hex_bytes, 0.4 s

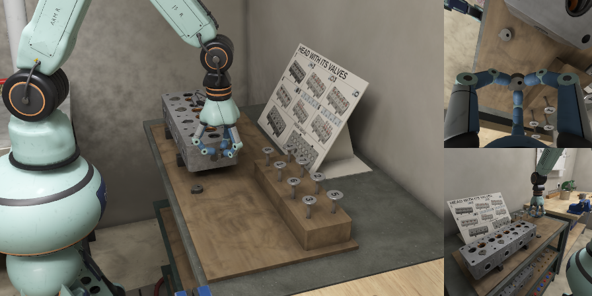R -23 546 1038, -1 100 0, 98 1 21, 25, tips 0 -21 131, 17 10 131, -17 10 131. Base. Camera 681, -2 45 89, 100 4 0

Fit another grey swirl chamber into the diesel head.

9C27787817FE805B98EDD800800800800800800800800800800800800
